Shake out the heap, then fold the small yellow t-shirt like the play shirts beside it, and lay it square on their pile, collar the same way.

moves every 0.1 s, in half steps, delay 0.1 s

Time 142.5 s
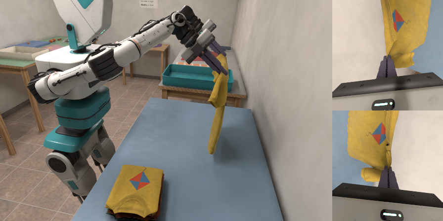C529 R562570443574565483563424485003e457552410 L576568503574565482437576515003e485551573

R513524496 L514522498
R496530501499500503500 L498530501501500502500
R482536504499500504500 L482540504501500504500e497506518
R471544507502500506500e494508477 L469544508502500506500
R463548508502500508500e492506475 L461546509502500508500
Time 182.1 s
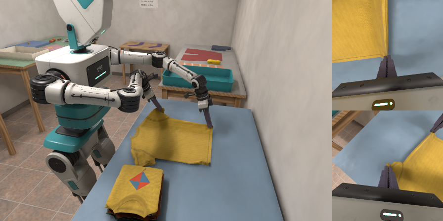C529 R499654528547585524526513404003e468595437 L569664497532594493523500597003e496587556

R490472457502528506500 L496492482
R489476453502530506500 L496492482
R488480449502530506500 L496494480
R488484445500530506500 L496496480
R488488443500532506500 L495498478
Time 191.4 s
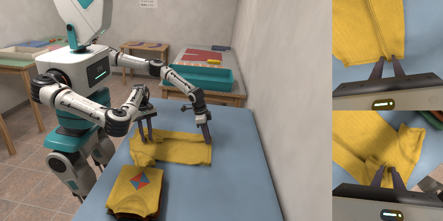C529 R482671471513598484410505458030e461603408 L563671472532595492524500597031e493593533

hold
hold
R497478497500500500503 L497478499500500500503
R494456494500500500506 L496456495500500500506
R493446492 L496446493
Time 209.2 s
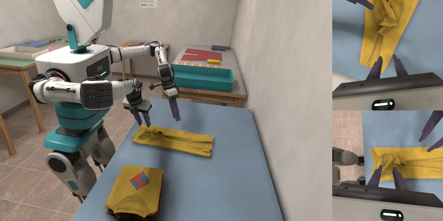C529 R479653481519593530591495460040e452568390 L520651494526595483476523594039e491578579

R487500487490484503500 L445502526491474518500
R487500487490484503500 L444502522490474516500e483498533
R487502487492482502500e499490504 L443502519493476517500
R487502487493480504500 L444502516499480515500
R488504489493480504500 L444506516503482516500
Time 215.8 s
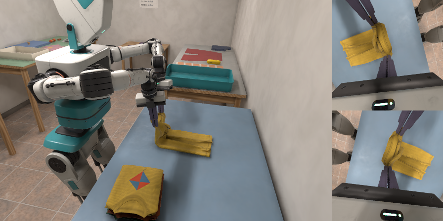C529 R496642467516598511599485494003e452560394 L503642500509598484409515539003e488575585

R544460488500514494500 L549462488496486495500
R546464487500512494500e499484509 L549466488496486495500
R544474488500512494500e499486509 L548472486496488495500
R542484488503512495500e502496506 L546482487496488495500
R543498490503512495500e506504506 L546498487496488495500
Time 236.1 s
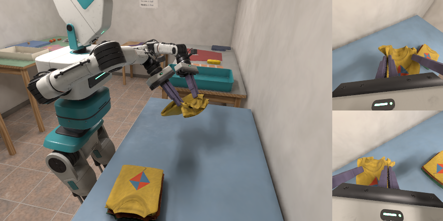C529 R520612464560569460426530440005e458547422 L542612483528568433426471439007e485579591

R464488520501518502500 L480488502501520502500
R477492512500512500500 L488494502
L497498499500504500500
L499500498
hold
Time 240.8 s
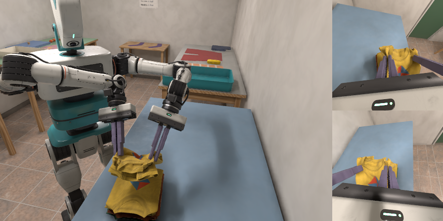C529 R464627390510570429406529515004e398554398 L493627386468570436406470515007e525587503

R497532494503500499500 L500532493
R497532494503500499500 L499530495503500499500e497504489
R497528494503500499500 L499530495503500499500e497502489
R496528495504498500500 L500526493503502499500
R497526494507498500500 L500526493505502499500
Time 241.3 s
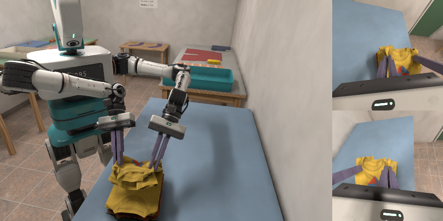C529 R463636389511572432406529516004e398559396 L493637384468572439406470515007e524590499

R498524492507498500500 L498524492506502497500
R496524491507498500500 L498524492506502497500
R496524491507498500500 L499524490508502498500
R497522489509498501500 L500522488508502498500
R496520486509498501500 L496520486506502497500
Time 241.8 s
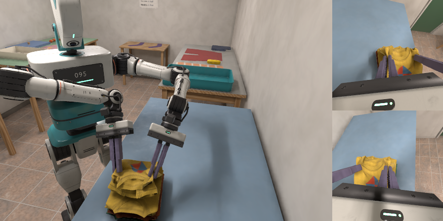C529 R462642386512576436405528515004e395562392 L492642381468576444405471515007e522591495

R496518486507498500500 L496520486506502497500
R496516486507498500500 L498516487506502497500
R498510492 L500510493
R499504497
hold
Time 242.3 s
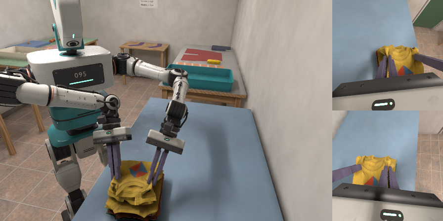C529 R461646383514580441405527515004e391565388 L492647378469580448405473515007e519591488

hold
L500498500500502500500
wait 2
L498500499
hold
R500508496504500500500 L499510495503500499500
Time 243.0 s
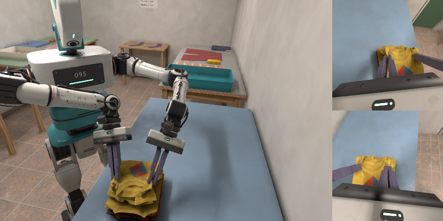C529 R461646383514580441405527515004e392565389 L492646378469580448405473515007e519592488

R498520492507500500500e491504492 L499520490507502500500
R495526488509498501500 L497526489508502498500
R497522489509498501500 L496524491509502496500
R498520492510498499500 L498520492509502496500
R500518493510498499500 L500518493509504496500
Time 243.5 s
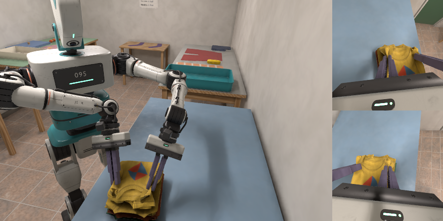C529 R461651381514583446405526516004e389566386 L491651376469583454405473515007e516592482

R498516492506498501500 L499516495506502497500
R499514495505498503500 L499514495505502496500
R499514497505500503500 L500514496503502495500
R499514497506500501500 L500514496503500495500
R498514496506500501500 L501514498505500496500
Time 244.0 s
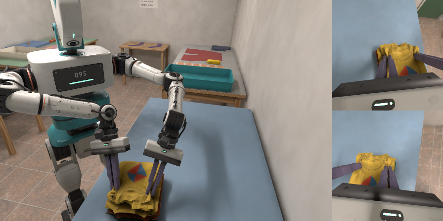C529 R461655380514587452404524516004e387570384 L491655374471587459404476516007e513592476

R498514496505500503500 L502514501505502496500
hold
R499512497502500504500
hold
hold
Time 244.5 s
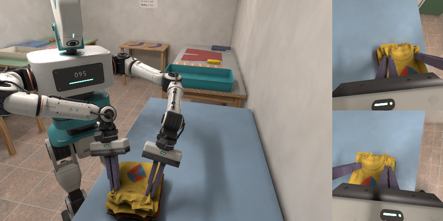C529 R461656379514588454404523516004e386570384 L490656374473588461404477516007e512592475

R497510498501500503510 L504512500502500497500
R497510498501500505500 L504512500503500495507
R497512498502500508500 L503510502503500495500
R494510499502500508516 L506510501500500496514
R491510499 L509510501500500496500
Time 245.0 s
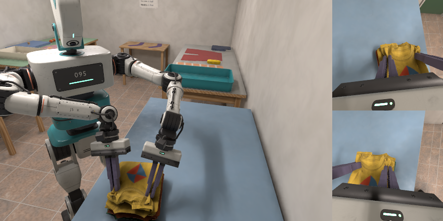C529 R461656379512589455403521516007e387570384 L490656374475588461403479516007e512592475

R496504500501502503507 L511510502501500494521
R491504499500502504500 L507504500
R490504501500500504507 L510502499499500497506
R488504500 L513502498500500496500
R488502500502500504500 L513502498
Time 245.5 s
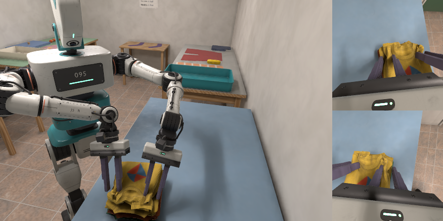C529 R458657380509589455403517516035e387570384 L493657374477589461403482516034e512591475

R488504500 L510502499
Le501494503
hold
hold
hold
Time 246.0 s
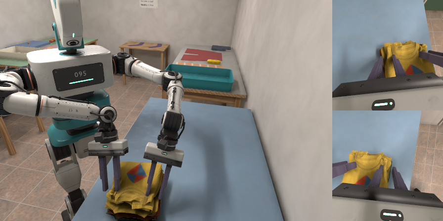C529 R457656380508590456403516516035e386570384 L494656374478589461403483516034e512590475

hold
R496498500501500503500 L504498498502500497500
R496494500502500504500 L504494498503500495503
R494494499505500503500 L504492498504500498500
R494496499505500503500 L505494496504500498500
R491496499503500502500 L506496494504500498500
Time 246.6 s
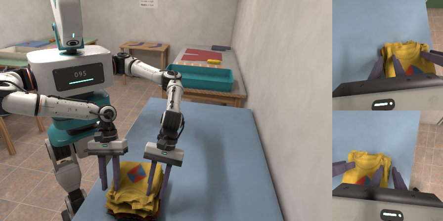C529 R456655380507591458402515516034e385569383 L495656374480591463402485515034e511589474

R491498499503500502503 L506498497504502498500
R489500498504500500500 L511498497
R488500500504500500500 L512498495504500498500
R486500501 L514500496
R486500501503498502500 L514500496504500498500
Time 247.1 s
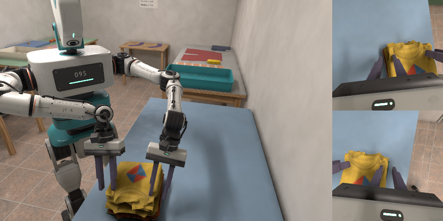C529 R453655380506592462402513517036e382569382 L498655373482592466402486516037e508588471

R485500503 L515502497
R485498503504500500504 L514498496501500498504
R483492502e483488497 L517492498501500498500
R482482503500500500503 L520482498501500498507
R482470508 L519470499
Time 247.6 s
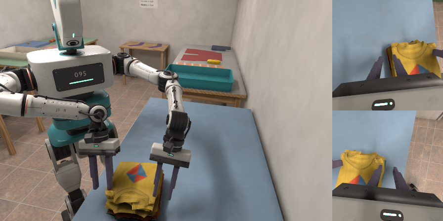C529 R449654380506593464402512516042e378568380 L502654372483593468402488516041e507588468

R483462509500500500503 L517460503500500500503
R488458509502500501500 L515456506
R491454511501500503503e491490499 L514452508499500497503e507470508
R493444512500500504500e497468510 L511444509e507464508
R493444512e499460513 L508444509
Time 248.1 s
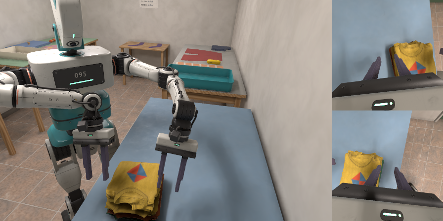C529 R445642383505593464402511516051e373561381 L507642373484593468402489516050e508581469

R498462508e498476508 L505464507
Re499494502
hold
R500502500
hold
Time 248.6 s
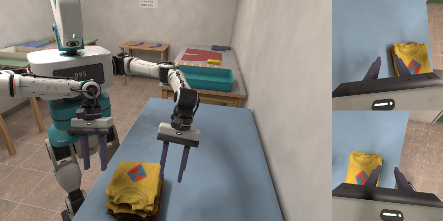C529 R444636384504593464402510516051e373558382 L508636374484593468402489516050e508578470

hold
R492492498500500500510 L505492515501500498510
R481484496500500500519 L511484529501500498520
R474478497 L516478540
R471474495500500500529 L518476545499500502529
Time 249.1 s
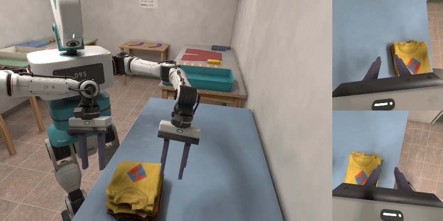C529 R442634384504593464402510516051e371557382 L509634377485594468402490515050e510577473

R467472493 L519472551
R466470492502502501539 L520470553500500500510
R463468492 L520468558
R461468491500500500510 L521468559502500501510
R460468493 L523468560e519484551
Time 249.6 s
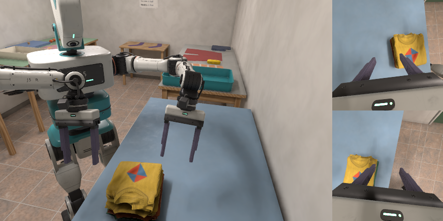C529 R433626382504594465402511516090e360554381 L514626391485593467402490515089e519575487

R460468493499500502510 L522466561502502501510
R461468491e460484505 L521468559
R465470493500500500510e462488506 L521470556500500500509
R467472493e465492505 L518472552
R469474494502500501509 L517474547502500501510
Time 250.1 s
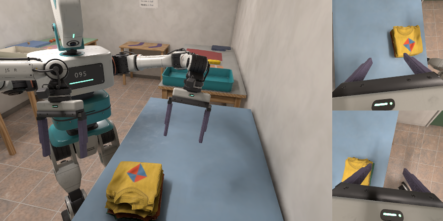C529 R423617380505593464402511516119e348551381 L520617407485593467402490516118e523572502

R474478494 L515478539
R480484495 L511484532
R488490497 L508490518
L503496506
hold
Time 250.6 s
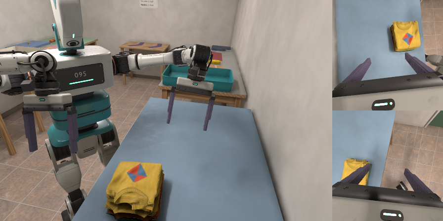C529 R416612379504594465402511516128e341550382 L524612417485593468402489515128e525571510

hold
hold
R500500500
hold
hold
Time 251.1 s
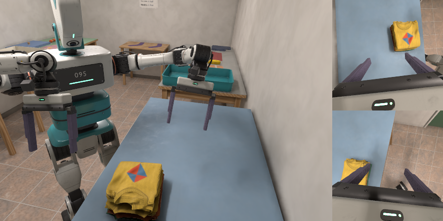C529 R416612379504594465402510516128e341550382 L524612417485593468402489515128e525571510

hold
hold
hold
hold
hold
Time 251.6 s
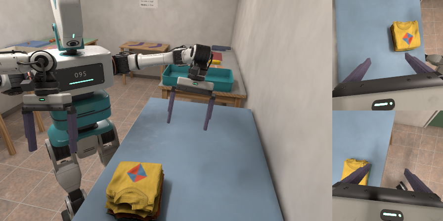C529 R417612379504594465402510516128e341550382 L524612417485593468402489515128e525571510

done
